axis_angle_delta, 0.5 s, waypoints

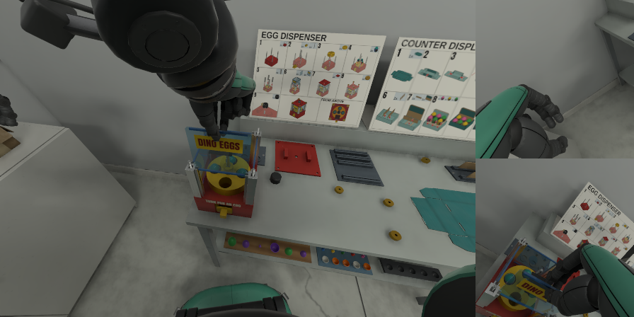R 369 0 1108, 6 -1 -100, 95 -32 6, 0, tips 15 40 124, 25 52 126, 7 53 125, -10 43 56, -22 42 51. L 455 433 1086, 0 -1 -100, -97 26 0, 19, tips 15 -30 124, 23 -64 125, 6 -64 126, -10 -40 66, -22 -39 60. Base. Head -6 41. Camera 135 -9 1298, 66 -8 -75, -11 -99 1

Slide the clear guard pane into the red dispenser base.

right position: -0.2 0.0 -6.2; thumb: 0.4 1.9 -0.8; index: -0.3 -1.0 -0.4; middle: -0.1 -0.9 -0.5; ring: 0.0 0.0 0.0; little: 0.0 0.0 0.0
left position: 0.0 0.0 0.0; gripper: 1.9; thumb: 0.0 0.0 0.0; middle: 0.0 0.0 0.0; ring: 0.0 0.0 0.0; little: 0.0 0.0 0.0
head: 0.1 0.0
